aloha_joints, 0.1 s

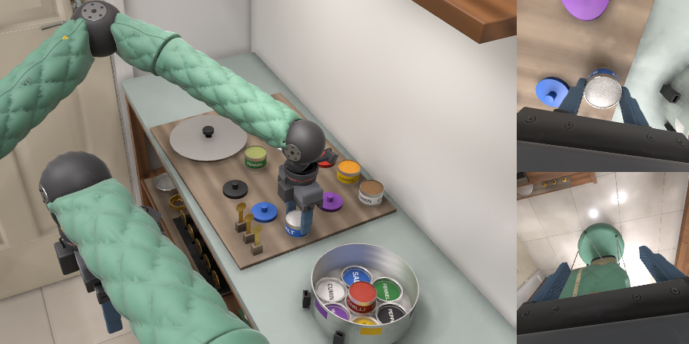R joints 130 45 -87 144 -48 86 -82, 348 -100 261, 0 0 -100, 0 -100 0, 110. L joints 112 32 -115 98 107 -74 59, 803 98 46, 0 0 -100, -1 -100 0, 52. Torso joints 467. Base. Camera 283 -725 975, 35 69 -63, 89 -45 1
[1.954, 0.557, -2.013, 1.709, 1.866, -1.300, 1.029, 0.48, 2.275, 0.784, -1.512, 2.508, -0.834, 1.500, -1.431, 1.00, 0.467, 0.000, 0.000, 0.000]

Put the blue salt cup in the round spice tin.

[1.958, 0.558, -2.009, 1.708, 1.870, -1.307, 1.027, 0.39, 2.275, 0.784, -1.512, 2.508, -0.834, 1.500, -1.431, 1.00, 0.467, 0.000, 0.000, 0.000]
